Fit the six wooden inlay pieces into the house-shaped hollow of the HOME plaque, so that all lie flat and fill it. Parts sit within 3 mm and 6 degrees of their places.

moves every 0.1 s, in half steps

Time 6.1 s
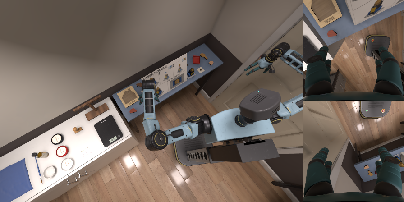C569 R688730396500600500401500486112t519434631i519566631m481566631r481434631e731677332 L493740341500600500599500515112t519566631i519434631m481434631r481566631e504685265

R501500498t500501500i500499500m500499500r500501500 L501498498
Rt500512500i500488500m500488500r500512500 L514504501
L535510503
Rt500511499i500489499m500489499r500511499 L569522507
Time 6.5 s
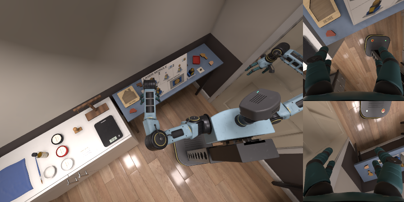C569 R688730396500600500401500486094t519445631i519556632m481556632r481444632e730677332 L496741342500600500599500515112t519566631i519434631m481434631r481566631e504685265

Rt500511499i500490499m500490499r500510499 L603532510
Rt500512500i500489500m500489500r500511500 L628540514
Rt500513500i500488500m500488500r500512500 L642544516
Rt500513500i500488500m500488500r500512500 L628542514
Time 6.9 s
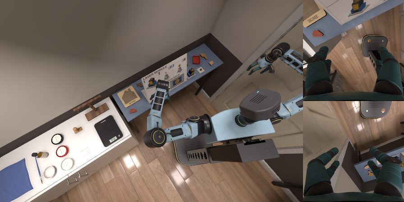C569 R688730396500600500401500486067t519460631i519543631m481543631r481457631e730677332 L516748344499600500599501515112t519566631i519434631m481434631r481566631e502686269

Rt500505500i500488500m500488500r500512500 L605534512
Rt500505500i500495500m500495500r500505500 L570522506
Ri500495500m500495500r500505500 L538512502
Rt500505499i500494499m500494499r500506499 L516504499
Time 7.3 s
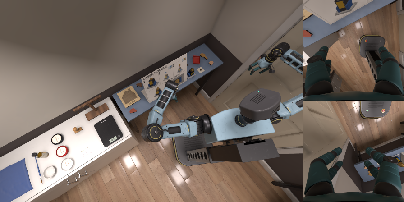C569 R688730396500600500401500486053t519466631i519535631m481535631r481465631e730677332 L527752346499600500599501515112t519566631i519434631m481434631r481566631e499689275

Rt500513498i500481497m500481497r500519497
Rt500505500i500493499m500493499r500507499
Rt500496501i500504501m500504501r500496501
hold
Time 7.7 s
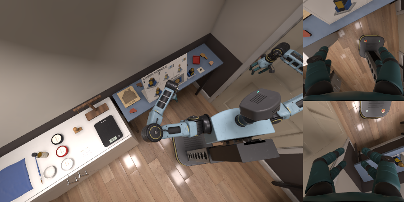C569 R688730396500600500401500486038t519472631i519526630m481526630r481474630e730677332 L528752346500600500599500515112t519566631i519434631m481434631r481566631e499689275

Ri500507501m500507501r500493501
R501498496
L501498496
hold
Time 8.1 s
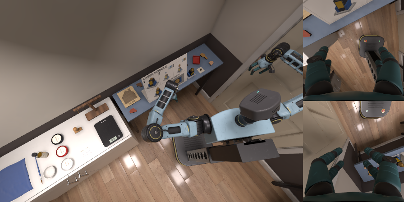C569 R688730396500600500401500486050t519467631i519533631m481533631r481467631e731677332 L528752345500600500599500515112t519566631i519434631m481434631r481566631e499689275

hold
hold
L501500498
E491501
E469503
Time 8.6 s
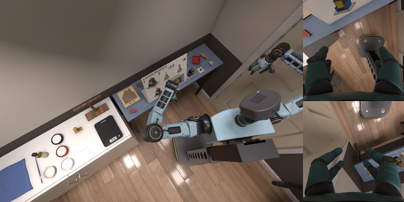C569 R688730396500600500401500486050t519467631i519533631m481533631r481467631e731678332 L528752345500600500599500515112t519566631i519434631m481434631r481566631e499689275

E437506
E403509
E375512
E358513
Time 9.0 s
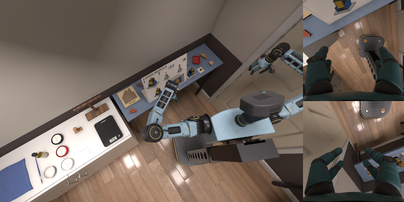C569 R688730396500600500401500486050t519467631i519533631m481533631r481467631e731677332 L528752345500600500599500515112t519566631i519434631m481434631r481566631e499689275

E355514
E365513
E388511
E421507
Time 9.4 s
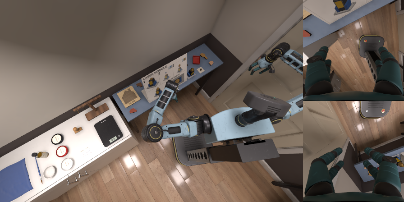C569 R688730396500600500401500486050t519467631i519533631m481533631r481467631e731677332 L528752345500600500599500515112t519566631i519434631m481434631r481566631e499689275

hold
hold
hold
hold
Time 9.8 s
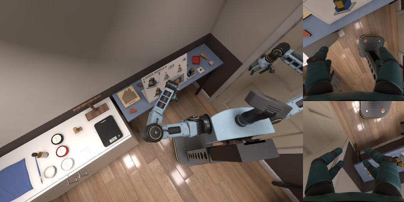C569 R688730396500600500401500486050t519467631i519533631m481533631r481467631e731678332 L528752345500600500599500515112t519566631i519434631m481434631r481566631e499689275

hold
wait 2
B501500503
B506502512
B512505526
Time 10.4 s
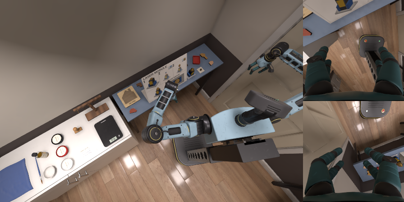C569 R685730398500600500401500483050t519467631i519533631m481533631r481467631e730678334 L526751344500600500599500517112t519566631i519434631m481434631r481566631e499689274

B519509541
B525511553
B530513563
B533515571
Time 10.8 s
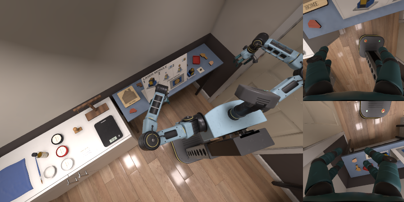C569 R659730417500600500405500468050t519467631i519533631m481533631r481467631e715677358 L510752338500600500595500532112t519566631i519434631m481434631r481566631e495689265

B535517576
B535517577
B534516575
B532515569
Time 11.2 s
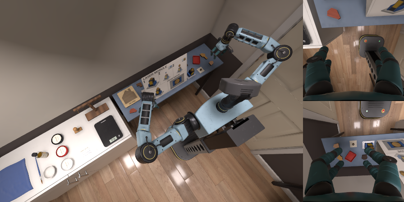C569 R618730434500600500415500448050t519467631i519533631m481533631r481467631e687677389 L491752325500600500585500552112t519566631i519434631m481434631r481566631e493689251

B528513561
B523510550
B517507538
B511504523
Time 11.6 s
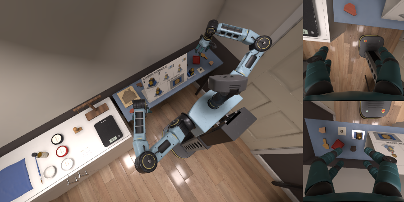C569 R592730440501600500422500437050t519467631i519533631m481533631r481467631e664678407 L480752315500600500577500563112t519566631i519434631m481434631r481566631e493689240

hold
hold
hold
hold
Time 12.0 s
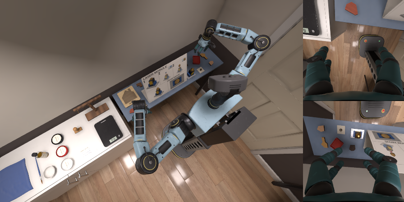C569 R592730440500600500423500436050t519467631i519533631m481533631r481467631e661678408 L481751315500600500577500564112t519566631i519434631m481434631r481566631e493689239

hold
hold
R502498500
R510498505502496500500
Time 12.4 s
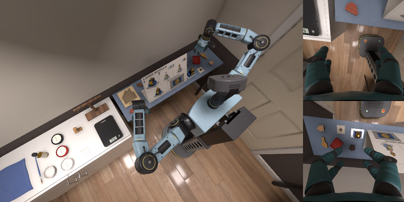C569 R591730441500600500423500436050t519467631i519533631m481533631r481467631e661677409 L480752315500600500577500564112t519566631i519434631m481434631r481566631e493689240

R517496514502492502500
R526496525504484504500e515508495
R535496537504478504500e521510494
R548496547506470505500e527514491
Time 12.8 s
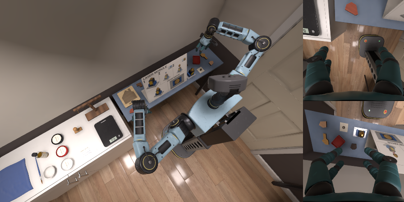C569 R595730445498600501429500429050t519467631i519533631m481533631r481467631e663679408 L480752315500600500577500564112t519566631i519434631m481434631r481566631e493689240

R559498556508464505500e531522491
R572502563508456505500e537528490
R582508568510450505500e539534490
R592516569510442503500e539540492
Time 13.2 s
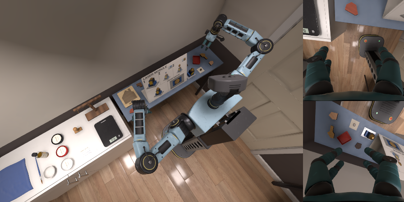C569 R607730456493600504449500414050t519467631i519533631m481533631r481467631e669683406 L480751315500600500577500564112t519566631i519434631m481434631r481566631e493689240

R598526568510434501500e539546492
R602538566510426499500e537554495
R603552562508420499500e535560495
R601566558508412497500e528564501
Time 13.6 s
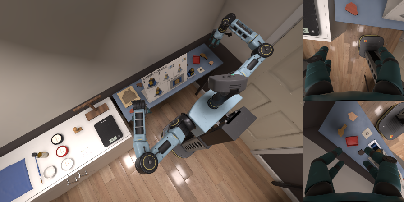C569 R623737467490599505488504401050t519467631i519533631m481533631r481467631e676692405 L481751315500600500577500564112t519566631i519434631m481434631r481566631e493689240

R594580549506406497500e522568504
R584590542505398494500e513572509
R571600535505390494500e507578513
R555606529503384494500e496576518
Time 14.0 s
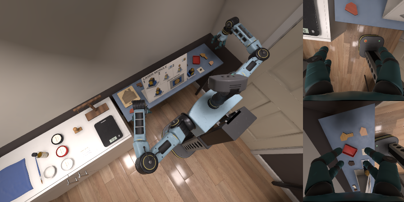C569 R637751475489599501545506411050t519467631i519533631m481533631r481467631e679704406 L481751315500600500577500564112t519566631i519434631m481434631r481566631e493689240

R538610524501378494500
R524610518501374492500
R511606515499370492500e471566529
R499598514499368492500e465554529
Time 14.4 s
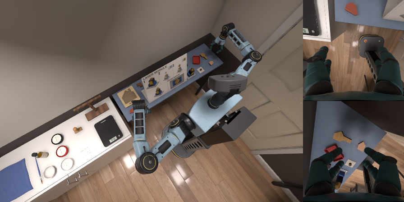C569 R641770478494600494592504462050t519467631i519533631m481533631r481467631e676716410 L481751315500600500577500564112t519566631i519434631m481434631r481566631e493689240

R487586515497368492500e454544536
R478574516495370491500e451534533
R474562518495372491500e446528537
R472548517493378489500e447520533
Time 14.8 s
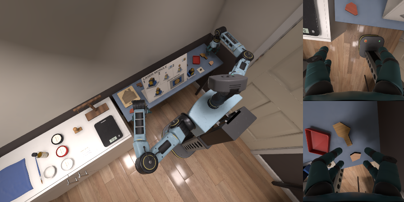C569 R639781480503599490597500526050t519467631i519533631m481533631r481467631e668723416 L481751315500600500577500564112t519566631i519434631m481434631r481566631e493689240

R472536519493384489500e447516531
R472524519491392487500e449508525
R476514520491402487500e451504525
R478506520491412487500e456504520
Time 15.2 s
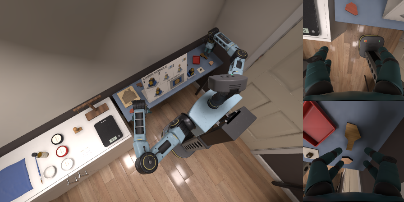C569 R634787484517598491557498582050t519467631i519533631m481533631r481467631e660725421 L481751315500600500577500564112t519566631i519434631m481434631r481566631e493689240

R482498520491424489500e460500516
R484496519493436489500e467498513
R489494515495448489500e475494510
R491494511497462492500
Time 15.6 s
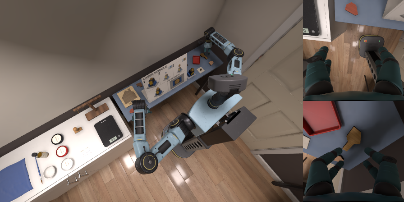C569 R632786488526596494524499597050t519467631i519533631m481533631r481467631e654725423 L480752315500600500577500564112t519566631i519434631m481434631r481566631e493689240

R495494508497476494500
R498496502498488498500
hold
R500498498500498500500
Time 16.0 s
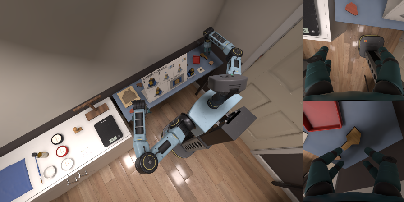C569 R632786488528596495517500599050t519467631i519533631m481533631r481467631e652725424 L480751315500600500577500564112t519566631i519434631m481434631r481566631e493689240

hold
R500498498
hold
R500504498
R502518498
R502534498
